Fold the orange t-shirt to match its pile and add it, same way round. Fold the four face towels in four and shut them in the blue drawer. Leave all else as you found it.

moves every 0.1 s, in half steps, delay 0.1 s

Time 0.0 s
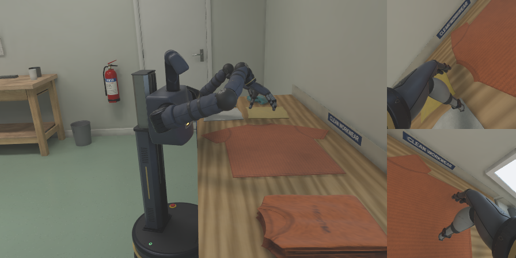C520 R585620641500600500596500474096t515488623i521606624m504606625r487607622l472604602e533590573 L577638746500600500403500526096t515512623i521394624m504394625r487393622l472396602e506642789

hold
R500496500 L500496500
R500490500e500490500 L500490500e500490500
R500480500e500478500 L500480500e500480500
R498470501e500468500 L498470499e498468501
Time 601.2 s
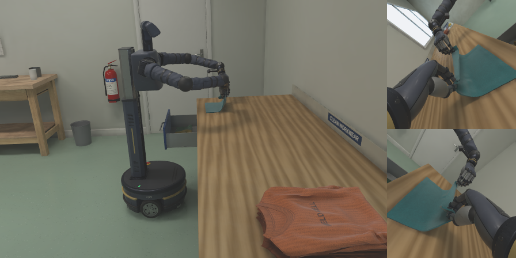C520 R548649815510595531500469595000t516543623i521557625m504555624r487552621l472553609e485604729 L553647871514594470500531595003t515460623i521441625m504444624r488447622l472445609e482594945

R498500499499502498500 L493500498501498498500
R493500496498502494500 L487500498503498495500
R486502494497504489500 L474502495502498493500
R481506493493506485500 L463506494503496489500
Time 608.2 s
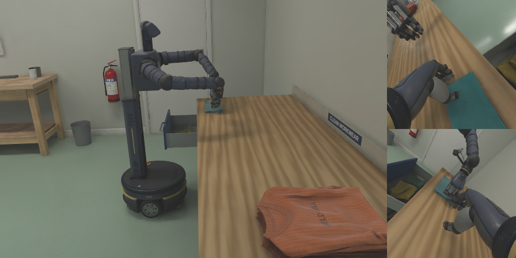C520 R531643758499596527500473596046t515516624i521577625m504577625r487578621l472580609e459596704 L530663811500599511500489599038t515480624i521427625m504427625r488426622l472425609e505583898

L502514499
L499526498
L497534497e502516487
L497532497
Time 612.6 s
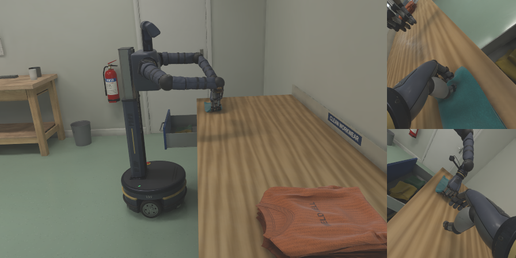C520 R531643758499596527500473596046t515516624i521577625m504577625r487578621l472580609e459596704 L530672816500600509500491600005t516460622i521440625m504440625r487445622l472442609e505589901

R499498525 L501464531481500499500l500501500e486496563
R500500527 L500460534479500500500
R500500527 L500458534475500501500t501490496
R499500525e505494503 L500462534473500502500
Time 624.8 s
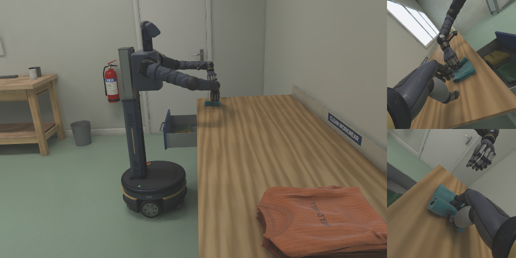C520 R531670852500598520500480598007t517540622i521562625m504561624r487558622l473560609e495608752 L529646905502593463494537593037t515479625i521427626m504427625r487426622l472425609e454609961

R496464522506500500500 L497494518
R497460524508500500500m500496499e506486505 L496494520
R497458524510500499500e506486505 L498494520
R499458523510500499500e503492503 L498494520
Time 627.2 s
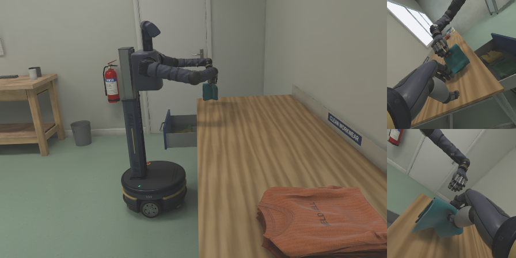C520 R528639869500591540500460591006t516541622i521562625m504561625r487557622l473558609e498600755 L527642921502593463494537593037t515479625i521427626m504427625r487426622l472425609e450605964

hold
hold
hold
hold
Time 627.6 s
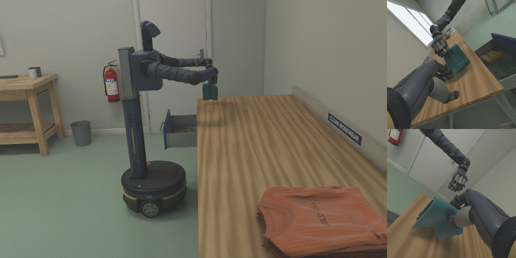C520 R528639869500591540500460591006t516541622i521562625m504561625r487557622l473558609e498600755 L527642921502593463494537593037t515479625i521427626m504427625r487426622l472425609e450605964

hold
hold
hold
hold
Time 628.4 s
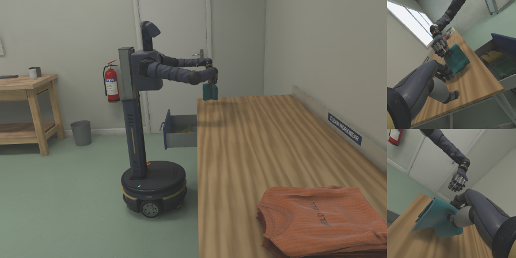C520 R528639869500591540500460591006t516541622i521562625m504561625r487557622l473558609e498600755 L527642921502593463494537593037t515479625i521427626m504427625r487426622l472425609e450605964

hold
hold
hold
hold
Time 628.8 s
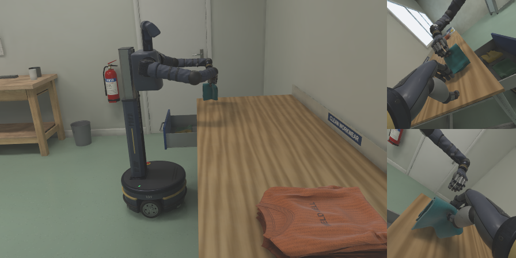C520 R528639869500591540500460591006t516541622i521562625m504561625r487557622l473558609e498600755 L527642921502593463494537593037t515479625i521427626m504427625r487426622l472425609e450605964

hold
hold
R492498500 L496498499500502500500
R482498501 L490500501500504500500
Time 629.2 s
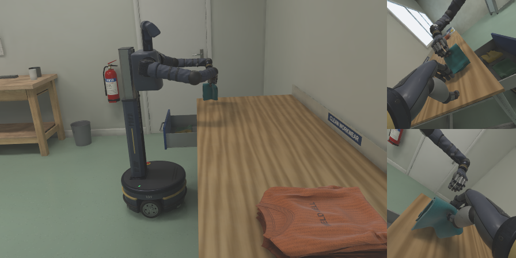C520 R528639869500591540500460591006t516541622i521562625m504561625r487557622l473558609e498600755 L527642921502593463494537593037t515479625i521427626m504427625r487426622l472425609e450605964

R467498502e502482491 L484500501502508499500
R455496503502500499500e500476485 L480500502504510499500e495488506
R447496504 L475502501504512501500
R441496505 L471502502504514501500
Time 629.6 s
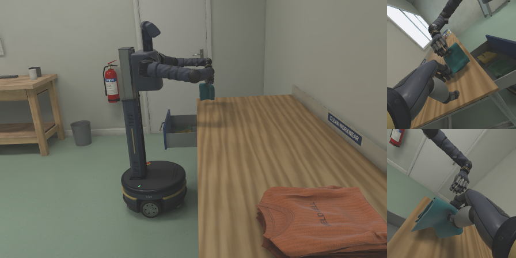C520 R520638869500591541500459591006t516541622i521562625m504561625r487557622l473558609e498597753 L523642921500594465500535594037t515479625i521427626m504427625r487426622l472425609e449604965

R439498504 L469502501504516501500
R439498504502500501500t501511496e502456499 L471502502504516501500
R439500506e504440505 L473502502504514499500e501490502
R440500503e504438513 L475502501504512499500e493498504
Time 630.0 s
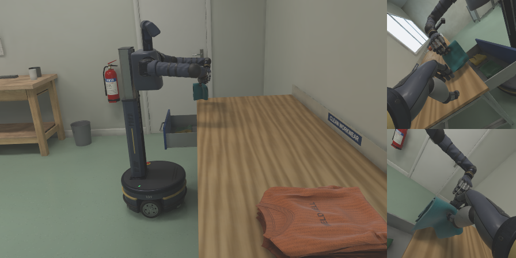C520 R507638871500591542501458591006t516541622i521562625m504561625r487557622l473558609e499589751 L517642922496595468511532594037t515479625i521427626m504427625r487426622l472425609e448602965

R440502503e501472504 L482502501502508501500
R443500505 L490498501501506502500
R442502503502500501500 L496500499500504500500
R440504501
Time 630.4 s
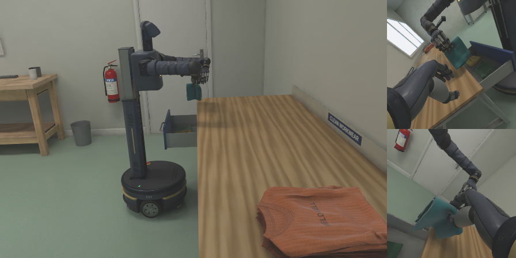C520 R494638871500591542500458591006t516541622i521562625m504561625r487557622l473558609e499584752 L513643922494595470516531594037t515479625i521427626m504427625r487426622l472425609e447601966

R440504503
R443504505502500499500
R449512505
R457522503
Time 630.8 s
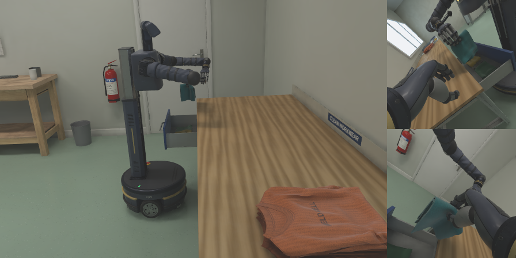C520 R481639872500590544500456590006t516541622i521562625m504561625r487557622l473558609e497600751 L513643922494595470517531594037t515479625i521427626m504427625r487426622l472425609e447601966

R463534501
R467550502
R473562502
R482564501
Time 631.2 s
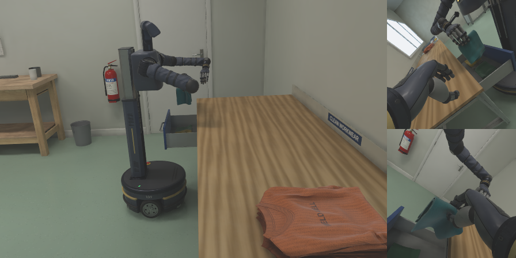C520 R474648872499590544500456590006t516541622i521562625m504561625r487557622l473558609e494613752 L513643922494595470517531594037t515479625i521427626m504427625r487426622l472425609e447601966

R489562499
R496560499
R498558499
R498558499
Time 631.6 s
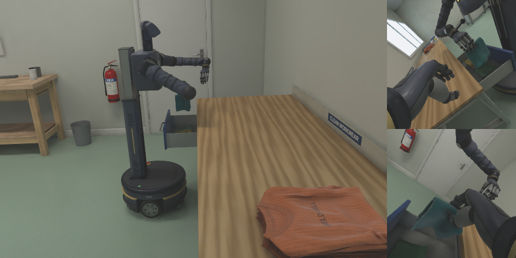C520 R472662873499590544500456590006t516541622i521562625m504561625r487557622l473558609e489624751 L513643922494595470517531594037t515479625i521427626m504427625r487426622l472425609e447601966

R498560501498500499500
R498560501
R498558501
R499554498
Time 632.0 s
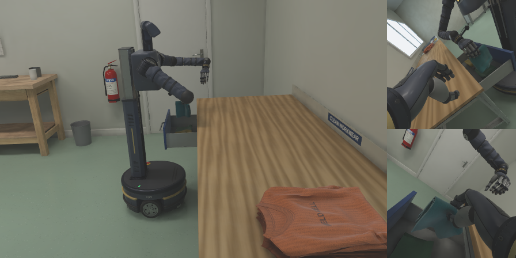C520 R471675873500591542500458591006t516541622i521562625m504561625r487557622l473558609e485630752 L513643922494595470517531594037t515479625i521427626m504427625r487426622l472425609e447601966

R499544498
R499530498
R500516500
hold
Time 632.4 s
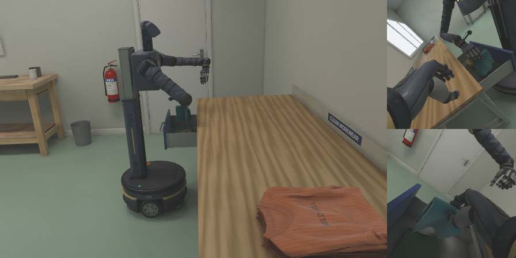C520 R471684872500591542500458591006t516541622i521562625m504561625r487557622l473558609e482635752 L513643922494595470517531594037t515479625i521427626m504427625r487426622l472425609e447601966

R500500500498500501500
hold
hold
R500500500
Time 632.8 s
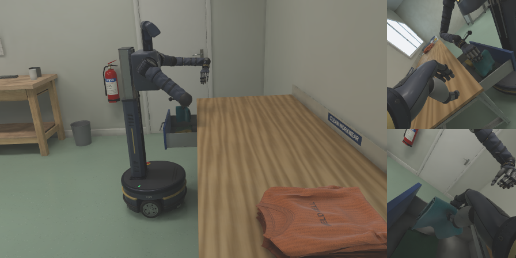C520 R471684872500591542500458591006t516541622i521562625m504561625r487557622l473558609e482635753 L513643922494595470517531594037t515479625i521427626m504427625r487426622l472425609e447601966

hold
hold
hold
hold
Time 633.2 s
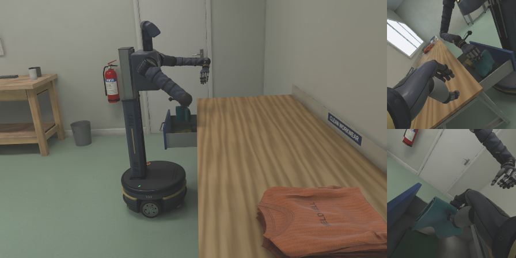C520 R471684872500591542500458591006t516541622i521562625m504561625r487557622l473558609e482635753 L513643922494595470517531594037t515479625i521427626m504427625r487426622l472425609e447601966

hold
hold
hold
hold
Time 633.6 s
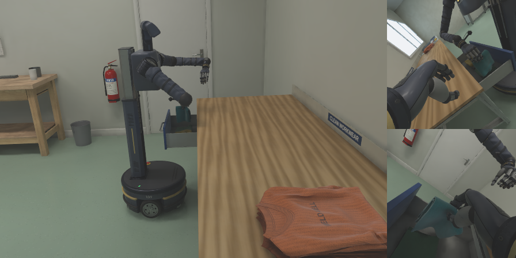C520 R471684872500591542500458591006t516541622i521562625m504561625r487557622l473558609e482635753 L513643922494595470517531594037t515479625i521427626m504427625r487426622l472425609e447601966

hold
hold
hold
hold
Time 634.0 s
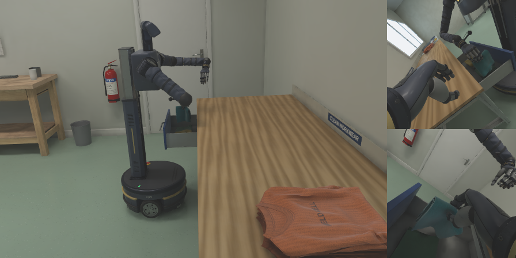C520 R471684872500591542500458591006t516541622i521562625m504561625r487557622l473558609e482635753 L513643922494595470517531594037t515479625i521427626m504427625r487426622l472425609e447601966

hold
R499504504
R500510513
R499516519
R498522520
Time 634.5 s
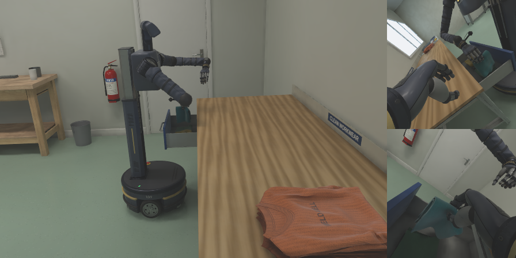C520 R471686874500591542500458591006t516541622i521562625m504561625r487557622l473558609e482635754 L513643922494595470517531594037t515479625i521427626m504427625r487426622l472425609e447601966

R498528515
R498528507502500499500
R500528492
R499528477502500499500
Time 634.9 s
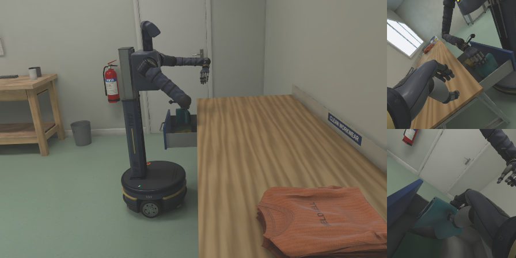C520 R471691877500591542500458591006t516541622i521562625m504561625r487557622l473558609e480639758 L513643922494595470517531594037t515479625i521427626m504427625r487426622l472425609e447601966

R499526469502500501500
R500524465502500501500
R502520464502502499500
R500520465502500499500
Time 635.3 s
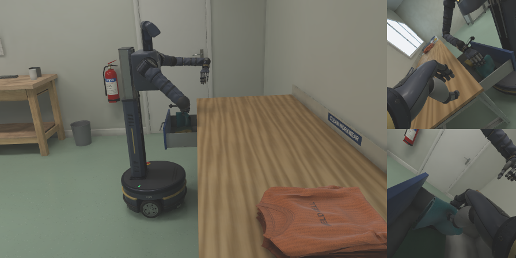C520 R471697870499590544500456590006t516541622i521562625m504561625r487557622l473558609e477640753 L513643922494595470517531594037t515479625i521427626m504427625r487426622l472425609e447601966

R498518465502500499500
R500520466502500499500
R498520467502500501500
R500524466502500501500
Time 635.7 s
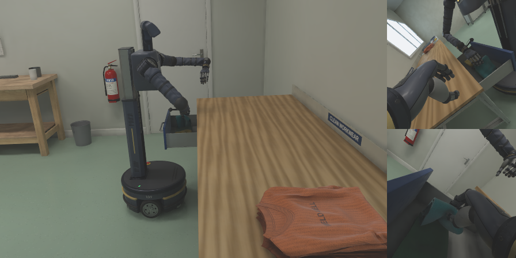C520 R471701863500589545500455589006t516541622i521562625m504561625r487557622l473558609e474640746 L513643922494595470517531594037t515479625i521427626m504427625r487426622l472425609e447601966

R499524469
R500526471502500499500
R500528473
R500528473
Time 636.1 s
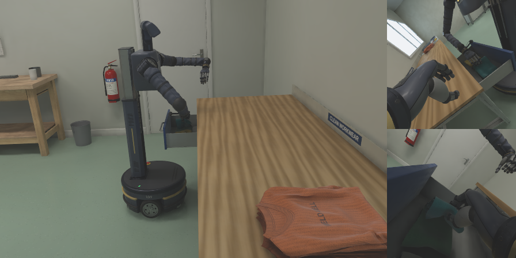C520 R471707856500589546500454589006t516541622i521562625m504561625r487557622l473558609e472639742 L513643922494595470517531594037t515479625i521427626m504427625r487426622l472425609e447601966

R499528475
R499530477
R499530482
R499528484
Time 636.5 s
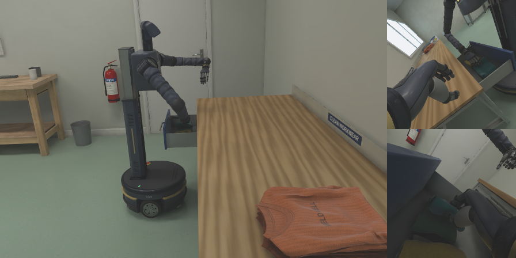C520 R471713851500589546500454589006t516541622i521562625m504561625r487557622l473558609e470640740 L513643922494595470517531594037t515479625i521427626m504427625r487426622l472425609e447601966

R500520487
R500512492
hold
R500502500
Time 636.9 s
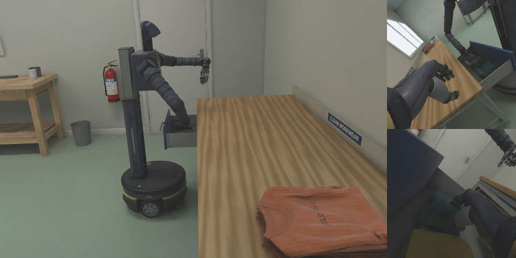C520 R471717849500589546500454589006t516541622i521562625m504561625r487557622l473558609e469641740 L513643922494595470517531594037t515479625i521427626m504427625r487426622l472425609e447601966

hold
R500500500
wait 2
R499498498t500506498i500492498m501497499r500502500l500502500
R501498496t499495501i500499499m500501500r500506500l500507500
R500498494t499488502i500503500m500504500r500509500l500508500
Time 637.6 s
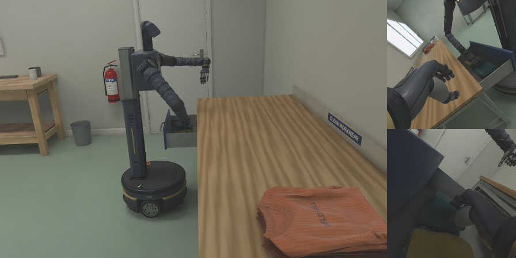C520 R471717848500589546500454589007t516540622i521562625m504562625r487558622l473559609e469641740 L513643922494595470517531594037t515479625i521427626m504427625r487426622l472425609e447601966

Rt498488502m500504500l500507500
R499498496t499487502i500506500m500506500r500507500l500506500
R501498496t499492501l500505500
R501498496i500504500m500504500r500504500l500505500
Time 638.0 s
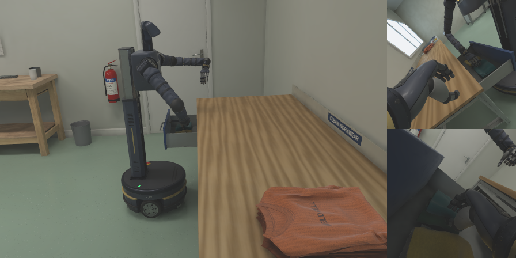C520 R471717847500589546500454589026t515526624i521567625m504567625r487567622l473569609e469640739 L513643922494595470517531594037t515479625i521427626m504427625r487426622l472425609e447601966

R499498496t500498500i500503500m500503500r500503500l500504500
R499496496t501498500m500503500r500503500l500503500
R500496494t501497500i500503500m500504500r500504500l500504500
Ri500503500
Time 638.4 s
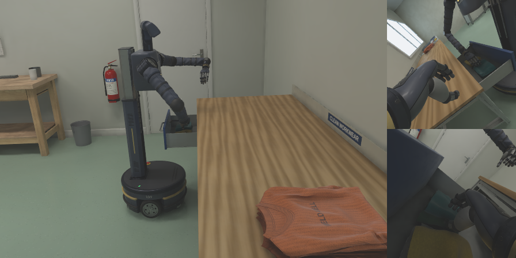C520 R471716847500589546500454589033t515523625i521571625m504571625r487571622l473573609e469640738 L513643922494595470517531594037t515479625i521427626m504427625r487426622l472425609e447601966

R501498496t500497500i500504500m500503500r500504500l500504500
R499498496t500497500m500502500
R498498494m500502500
R499492496
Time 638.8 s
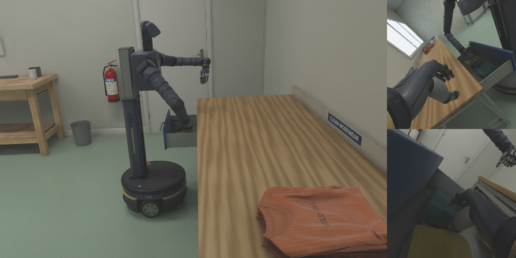C520 R471716846500589546500454589040t515519625i521575625m504575625r487576622l473578609e469639737 L513643922494595470517531594037t515479625i521427626m504427625r487426622l472425609e447601966

R501486496
R500476494
R500466492
R501460489498500501500
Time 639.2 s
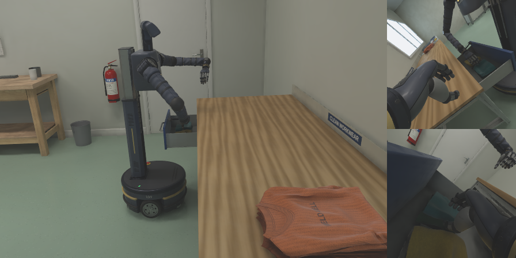C520 R471712844500589546500454589042t515518624i521575625m504575625r487576622l473578609e469637735 L513643922494595470517531594037t515479625i521427626m504427625r487426622l472425609e447601966

R500456487496500499500
R499454484494500500500
R501454483494500500500
R503456482494500500500
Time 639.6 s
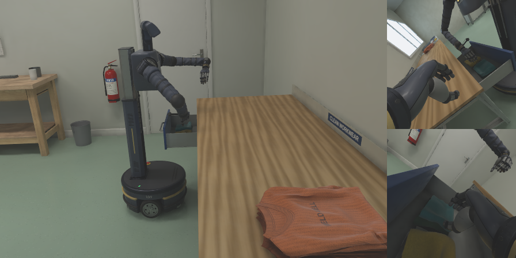C520 R471702841500590543500457590042t515518624i521575625m504576625r487576622l473578609e471631730 L513643922494595470517531594037t515479625i521427626m504427625r487426622l472425609e447601966

R502456480494500502500
R502460480494500502500
R503466482494500500500
R500476485
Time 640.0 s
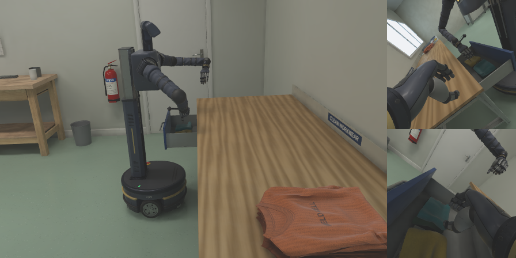C520 R472693837500592539501461592042t515518625i521575625m504576625r487576622l473578609e473623726 L513643922494595470517531594037t515479625i521427626m504427625r487426622l472425609e447601966

R500484492498498501500
R501492496
hold
hold
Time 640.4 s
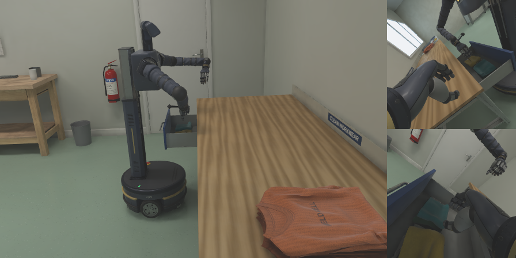C520 R472690835500593537500463593042t515518625i521575625m504576625r487576622l473578609e475618724 L513643922494595470517531594037t515479625i521427626m504427625r487426622l472425609e447601966

R499492490500502500500t500505500i500496500m500496500r500495500l500496500
R498484480t500506500m500495500l500495500
R495472464501504498500i500496500r500494500l500495500
R491464448501508498500t500508500i500493500m500492500r500492500l500492500
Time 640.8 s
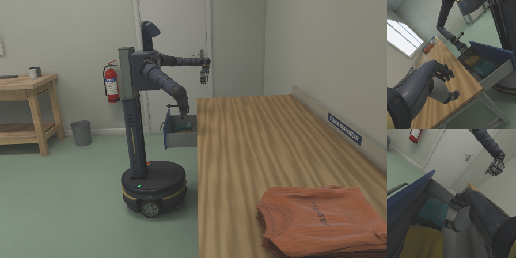C520 R471688832500593538501462593034t515523625i521572625m504572625r487572622l473574609e474616722 L513643922494595470517531594037t515479625i521427626m504427625r487426622l472425609e447601966

R483464436502508499500t500501500i500499500m501500500r500496500l500495500
R479470429502510499500t500508498i500496499m500498499r500496500l500495500
R472480427504516499500t500504500i500496500m500495500r500495500l500495500
R464488429505520496500i500497500m500496500
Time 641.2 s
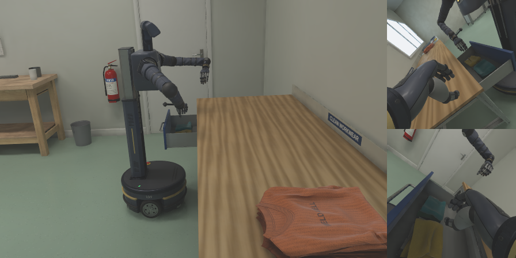C520 R468680818505592539508461592024t515529624i521568625m504569625r487566622l472567609e462609709 L513643922494595470517531594037t515479625i521427626m504427625r487426622l472425609e447601966

R463492440505518496500t500501501i500497501m500496501
R470496455505516496500t500502500i500496500m500496500
R474498462504514499500i500496500
R473498464502512499500t500508498i500497499m500498499
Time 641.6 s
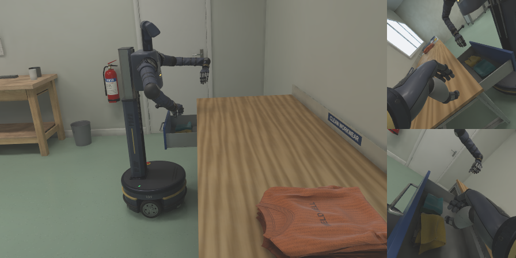C520 R461679806512590541519457588016t515532624i521563625m504562625r487561622l473564609e438607698 L513643922494595470517531594037t515479625i521427626m504427625r487426622l472425609e447601966

R474498470503510497500t500502500i500499500
R475500474503510497500t500508498i500496499m500498499
R476500476502510499500t500499500i500501500m500500501
R479500477502508499500t500497501i500500501
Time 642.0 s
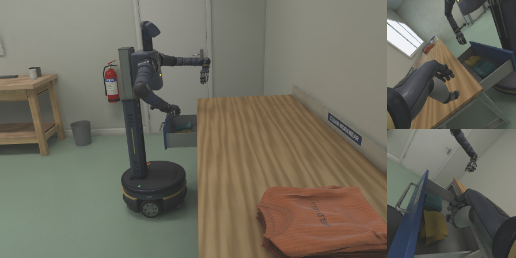C520 R456678799517589542525455586007t515538623i521559625m504560624r487561622l473564609e423603695 L513643922494595470517531594037t515479625i521427626m504427625r487426622l472425609e447601966

R479500479504508499500i500502501
R472500475504512499500e482470495
R460502470505520496500e490466495
R450506467505526494500
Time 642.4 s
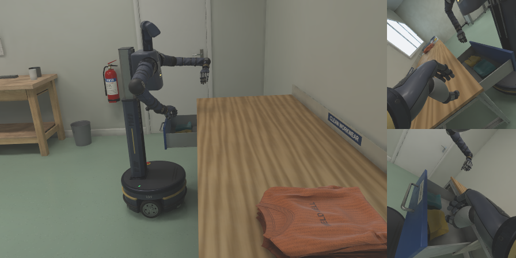C520 R450678794521588543532452582013t515533625i521561626m504561626r487561622l473564609e416598694 L513643922494595470517531594037t515479625i521427626m504427625r487426622l472425609e447602966

R446510466505528494500
R445512469505528494500
R446514472507526496500
R447518478507526496500
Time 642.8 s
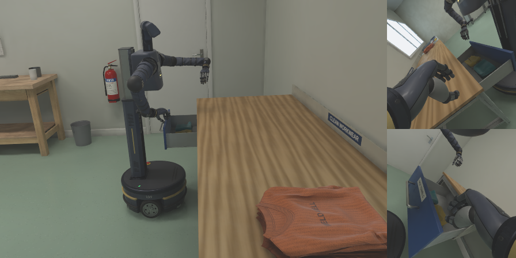C520 R439680786534585541546447571013t515533625i521561626m504561626r487561622l473564609e415594694 L513643922494595470517531594037t515479625i521427626m504427625r487426622l472425609e447602966

R453520483507528494500
R459522487507528496500
R467524495507526496500
R476528503507526496500
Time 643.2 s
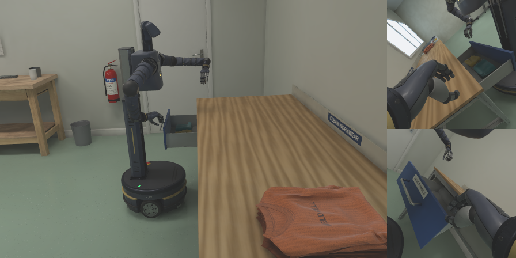C520 R430684783545581538558442557013t515533625i521561626m504561626r487561622l473564609e407601696 L513643922494595470517531594037t515479625i521427626m504427625r487426622l472425609e447602966

R481534514507528496500
R484542524505528496500
R487548533505526494500e444574548
R494550535505524494500
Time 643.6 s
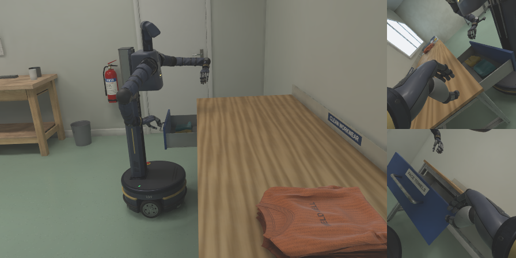C520 R426692786555578531566437542013t515533625i521561626m504561626r487561622l473564609e395613702 L513643922494595470517531594037t515479625i521427626m504427625r487426622l472425609e447602966

R505550536505522496500
R510542533504516499500
R511530524502510499500
R508518514502506499500
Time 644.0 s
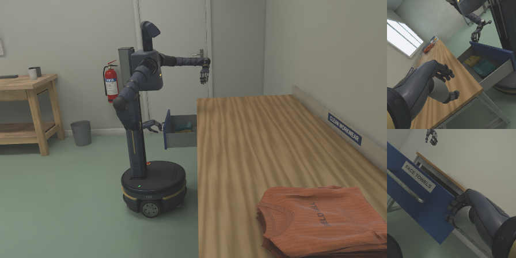C520 R427702793561575525569434529013t515533625i521561626m504561626r487561622l473564609e386627713 L513643922494595470517531594037t515479625i521427626m504427625r487426622l472425609e447602966

R504508507
hold
hold
R504500499
R510500499
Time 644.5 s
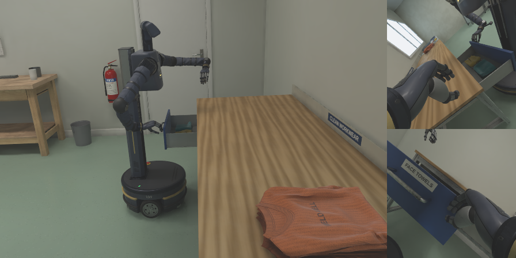C520 R428704795562575525569433528013t515533625i521561626m504561626r487561622l473564609e384630716 L513643922494595470517531594037t515479625i521427626m504427625r487426622l472425609e447602966

R521500500
R531500499
R539500499
R544500499r500503501
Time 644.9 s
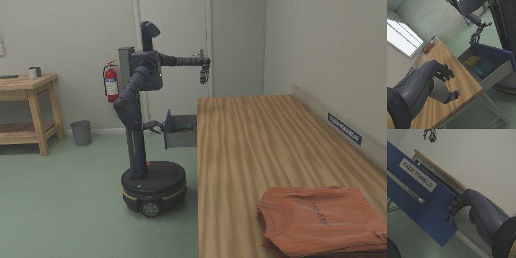C520 R432703795562575525569433528013t515533625i521561626m504561626r488559621l473564609e385631716 L513643922495595470517531594037t515479625i521427626m504427625r487426622l472425609e447602966

R546500501r500504501
R546500501
R544500501r499505501
R544500499
